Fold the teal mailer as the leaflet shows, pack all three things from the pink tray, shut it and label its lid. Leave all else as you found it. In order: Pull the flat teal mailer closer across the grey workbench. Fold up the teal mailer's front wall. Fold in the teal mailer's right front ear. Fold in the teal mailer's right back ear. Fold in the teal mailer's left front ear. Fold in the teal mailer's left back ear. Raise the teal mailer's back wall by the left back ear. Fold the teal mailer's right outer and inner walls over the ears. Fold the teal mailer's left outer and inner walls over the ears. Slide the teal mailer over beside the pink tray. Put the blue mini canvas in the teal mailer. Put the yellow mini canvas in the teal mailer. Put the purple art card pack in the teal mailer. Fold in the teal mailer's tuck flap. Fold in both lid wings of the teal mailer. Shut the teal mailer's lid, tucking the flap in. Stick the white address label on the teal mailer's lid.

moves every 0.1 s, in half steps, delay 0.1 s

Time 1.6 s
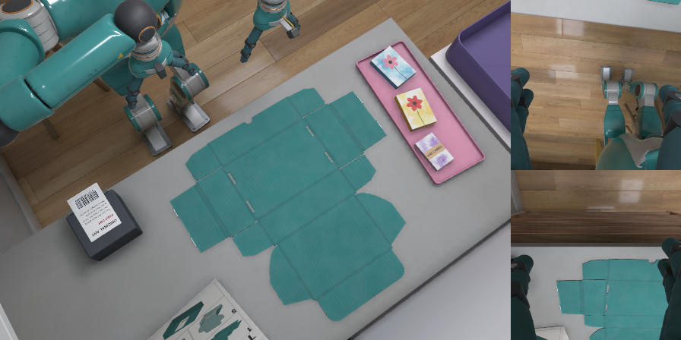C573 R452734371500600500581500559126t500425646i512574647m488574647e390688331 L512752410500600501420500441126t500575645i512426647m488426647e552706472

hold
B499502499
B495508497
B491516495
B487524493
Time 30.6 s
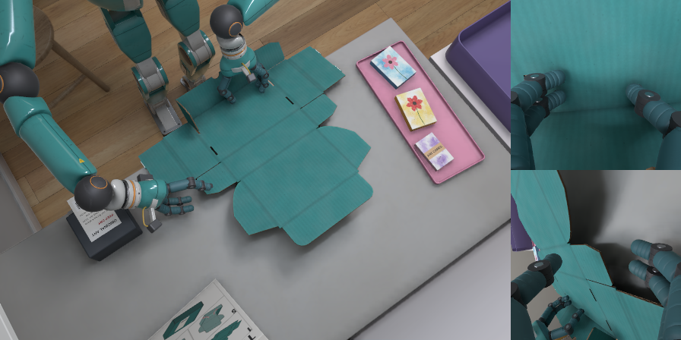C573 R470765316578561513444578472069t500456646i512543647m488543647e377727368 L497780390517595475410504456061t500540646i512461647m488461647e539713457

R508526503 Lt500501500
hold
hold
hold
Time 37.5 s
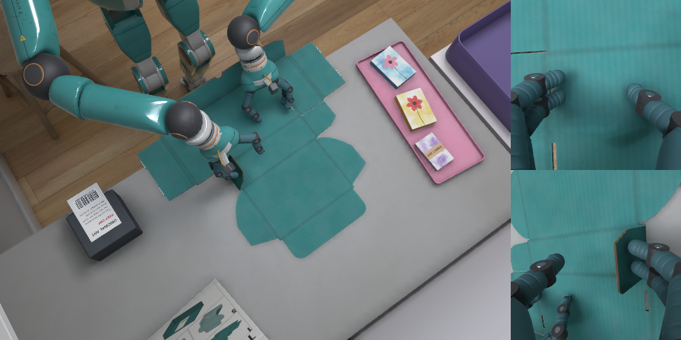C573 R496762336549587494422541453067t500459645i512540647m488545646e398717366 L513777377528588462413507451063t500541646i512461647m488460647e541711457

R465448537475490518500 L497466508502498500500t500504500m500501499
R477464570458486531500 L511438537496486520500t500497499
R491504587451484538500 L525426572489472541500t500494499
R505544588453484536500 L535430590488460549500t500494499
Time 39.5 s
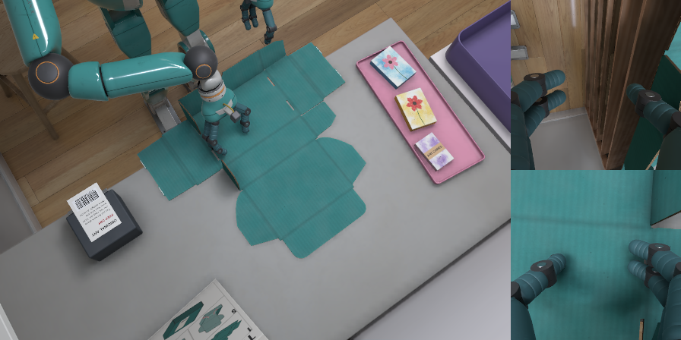C573 R489777356526588461426493434063t500460645i512541647m488541646e401718367 L505776433501594466551471419062t500540645i512461647m488461646e556719508

hold
Rt500491502 L504500496
Rt500490502m500500501 L506500494
hold
hold
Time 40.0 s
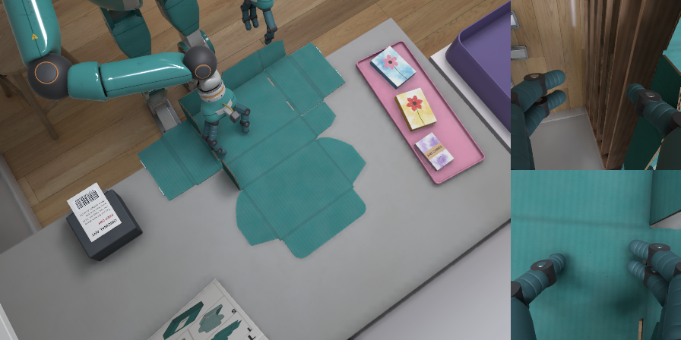C573 R489777356526588461426493433063t500460646i512541647m488540647e401718367 L506776433501594466551471419062t500540645i512461647m488461646e556719507

R498534498t500489501 L531490480500500504500
L555478460499500508500
L550472442497500510500
Rt500488500m500501500 L529472430497500510500e504484468
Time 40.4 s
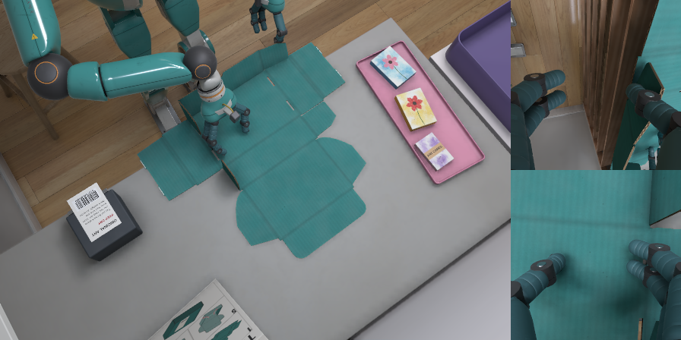C573 R489777356526588461426493433063t500460646i512541647m488540647e401718367 L513773427497594466552472420062t500540645i512461647m488461646e557715509

Re509518509 L504474421499500510500
Rm500502500 L484478423501500512500
L461486433505500512500
Rt500488501 L450490444507498512500t500502500
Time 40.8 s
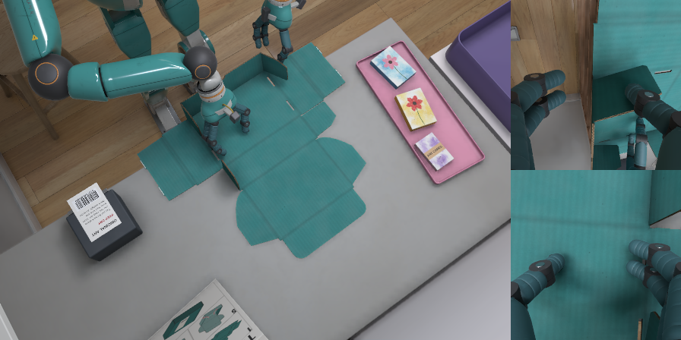C573 R489777356526588461426493434064t500459645i512541647m488540646e401719368 L512768412489593466555477420061t500539645i512461647m488461646e557714498

L465496467
Rt500487501m500503501
hold
hold
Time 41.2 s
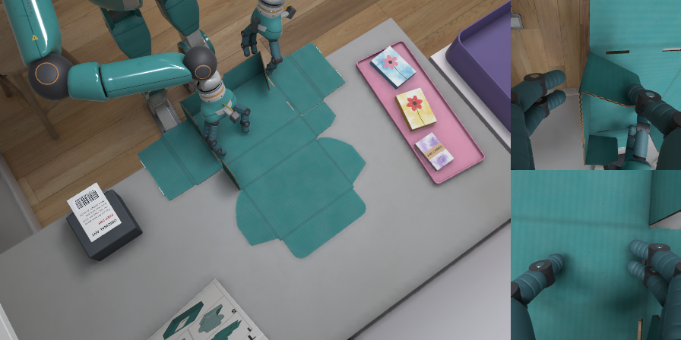C573 R489777356526588461426492434064t500459645i512541647m488540646e401719368 L506767406486594468556481420062t500540645i512461647m488461646e554717487

hold
Rm500504501
L502504496t500500501
Rt500488501 L502506496
hold
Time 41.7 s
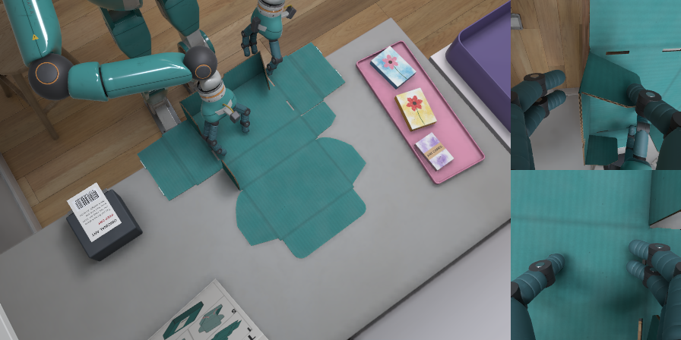C573 R489777356526588461426492434064t500459645i512541647m488540647e401719368 L506767406486594468556481420063t500541646i512461647m488461646e554717488

Rm500505501 L502504498
hold
Rm500505500
Rm500506500 Lt500499499
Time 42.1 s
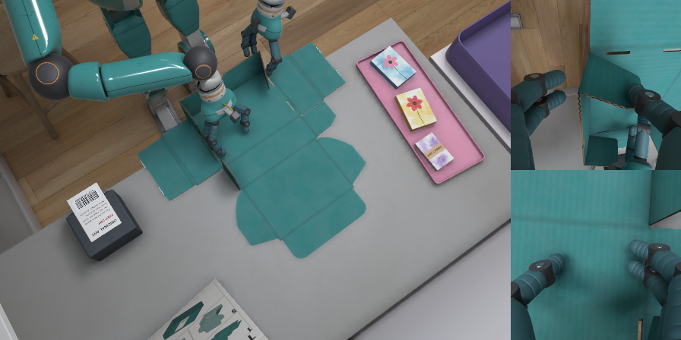C573 R489777356526588461426492434064t500459645i512541647m488540647e401719368 L505767406486594468556481420063t500541646i512461647m488461646e554717488

L500502494502500502500t500492499i500508500m500508500
L497504488t500488499i500512500m500512500
L495506484504500502500t500488500i500512500m500512500
L493506483i500507500m500507500
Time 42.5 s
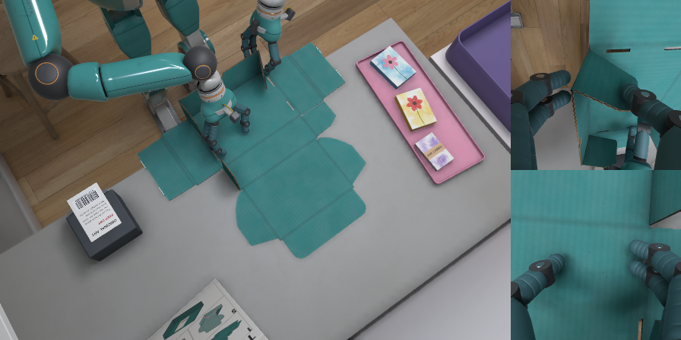C573 R489777356526588461426493434065t500459645i512541647m488542646e401719368 L505767405486594469556482419047t500533645i512469647m488469647e554718486

L491504485504500502500t500494499i500505499m500504499
Rm500503501 L493504486t500487496i500511497m500511497
L493506486504498500500t500485495i500513496m500513496
Rm500502501 L493506486504498500500t500488496
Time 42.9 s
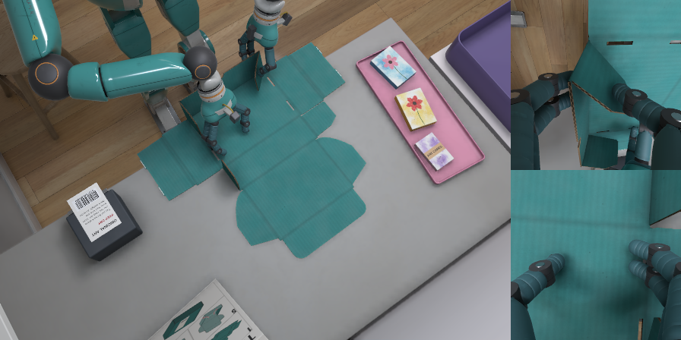C573 R489777356526588461426493434065t500459645i512541647m488542647e401719368 L503768403485595471557484419029t500522644i512477646m488476645e552718482

L493504486504500502500t500489497i500512497m500512498
L491504489t500494499i500509498m500508499
Rm500502500 L493506490502498502500t500497500i500506499m500505500
L493506492t500500502i500503501m500502501
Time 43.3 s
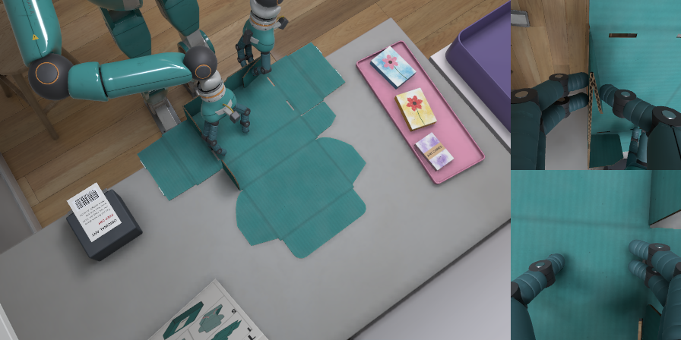C573 R489777356526588461426492434065t500459645i512541647m488542647e401719368 L500769401485595474557487419008t500511641i512487643m488487643e550719479

L493506492504500500500t500503503i500500502m500499502
Rm500501500 L496506494504500500500t500504503i500499502m500498502
Rt500489501 L498506496t500504502
Lt500502501m500500501
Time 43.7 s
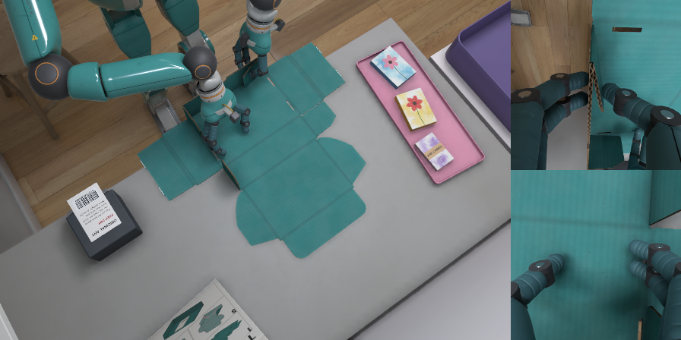C573 R489777356526588461426493434065t500459645i512541647m488542646e401719368 L499769400485596475558488419012t500515644i512486646m488485645e549719476

hold
hold
Rm500500501
L504502498i500500501m500500499
L502498500i500501500m500500499
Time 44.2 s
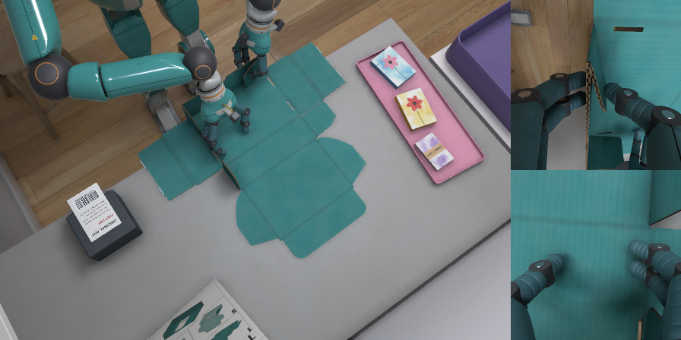C573 R489777356526588461426493434065t500459645i512541647m488542646e401719368 L498769400485596475558488419014t500517645i512485646m488485646e549719476

L502496500t500502500i500499500m500498500
L502496500t500503500i500497499m500497500
L500488500t500504500i500496499m500496500
Rm500499500 L500472502t500508500i500491500m500491500
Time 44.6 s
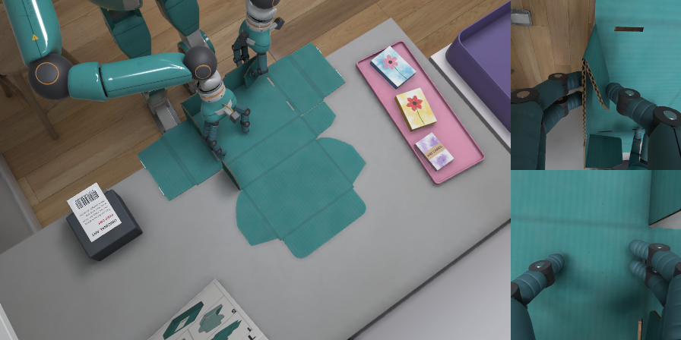C573 R489777356526588461426492434065t500459645i512541647m488542647e401719368 L498768401485596475558488419020t500519645i512483646m488482646e549719476

L500460502t500519500i500481500m500482500
L502458502t500529499i500476500m500471499
R500520506507500510500t500490501 L527460512t500522499i500482500m500481500
R507498516517500515500 L572460525t500509500m500491500
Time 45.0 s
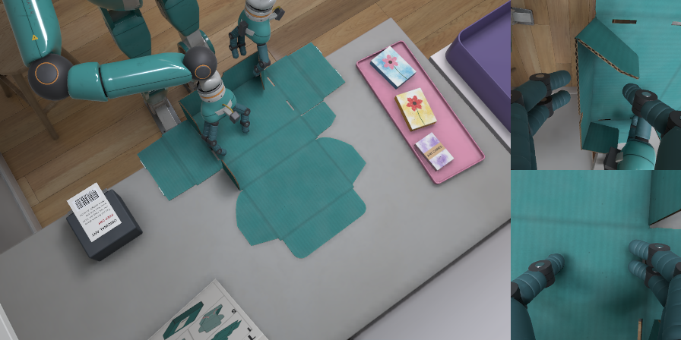C573 R489777356526589461426493434065t500458645i512541647m488541647e401719368 L499759402485596475558488419063t500542645i512463646m488461646e551715476

R505482534523500518500 L604466528494508500500t500499500
R496474548523500518500t500495500i500498500m500497500 L614476522484522495500t500497501
R478480560525500518500t500514499i500490499m500490499 L605488508473536492500
R463496567525500518500t500504500i500501500m500501500 L592504491467546488500
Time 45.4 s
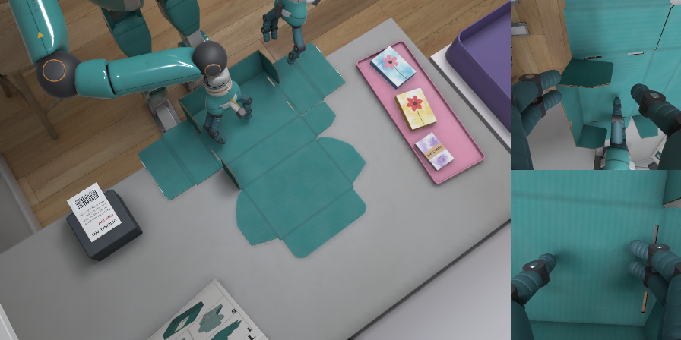C573 R488773364515596477426495433073t500450646i512540647m488540647e405716368 L521752407484594469548480415071t500545645i512457646m488456646e557709491

R462514557521500516500t500504499i500503500m500503500 L583514480463552487500
R475532536515500511500t500500499i500505500 L577518478461554487500
R486534521506502504500t500502500 L577516478461554487500
R493524513496502496500 L577516478461552487500
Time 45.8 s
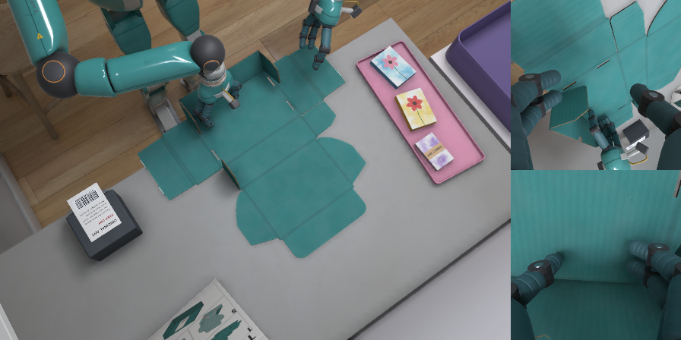C573 R481776375505599490426497432066t500457645i512540647m488540647e405718368 L539754402476584451511452413070t500544646i512457646m488456646e558710504

R496514506487502493500 L572520471461552487500
R496514504485502491500 L569526459461550489500
R494516502487504491500 L558532441463546491500
R496514502487504491500 L539538429467536492500
